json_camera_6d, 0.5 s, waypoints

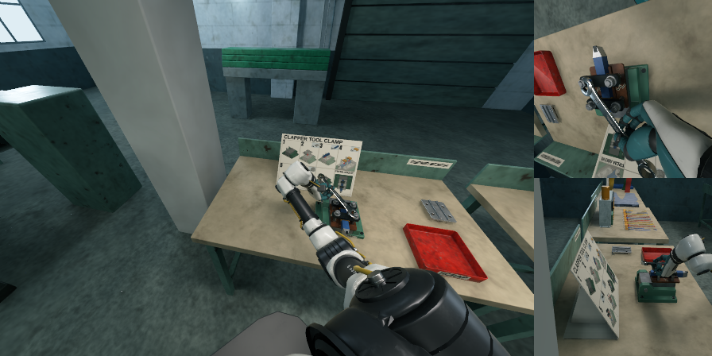R 284 44 782, 87 -18 46, -6 89 46, 0, tips 21 45 121, 23 62 124, 4 54 120, -10 40 66, -21 39 59. Base. Camera 1568, 0 -76 -65
{"arm": {"position": [0.284, 0.044, 0.782], "rotation": [0.497, 0.423, -0.758, -0.057, 0.887, 0.458], "gripper": 0.000, "thumb": [0.021, 0.045, 0.121], "index": [0.023, 0.062, 0.124], "middle": [0.004, 0.054, 0.120], "ring": [-0.010, 0.040, 0.066], "little": [-0.021, 0.039, 0.059]}, "base": [0.000, 0.000, 0.000]}

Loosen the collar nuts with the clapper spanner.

{"arm": {"position": [0.291, 0.052, 0.779], "rotation": [0.495, 0.421, -0.760, -0.056, 0.889, 0.455], "gripper": 0.000, "thumb": [0.021, 0.069, 0.107], "index": [0.021, 0.048, 0.118], "middle": [0.005, 0.046, 0.116], "ring": [-0.010, 0.040, 0.065], "little": [-0.021, 0.039, 0.059]}, "base": [0.000, 0.000, 0.000]}
